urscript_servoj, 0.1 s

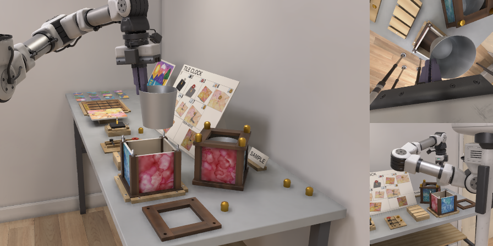R joints -39 103 67 123 68 96 -115, 574 -178 281, 4 -9 -100, 43 -90 10, 4. Torso joints 622. Base. Camera -59 -1013 504, 66 69 -29, 73 -69 1
servoj([-0.6776, 1.8022, 1.1632, 2.1521, 1.1874, 1.6776, -2.0050])
rq_move(246)
set_torso([0.622])
set_base([0.000, 0.000, 0.0000])

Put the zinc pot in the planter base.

servoj([-0.7433, 1.7498, 1.1920, 2.2412, 1.2281, 1.6526, -1.9598])
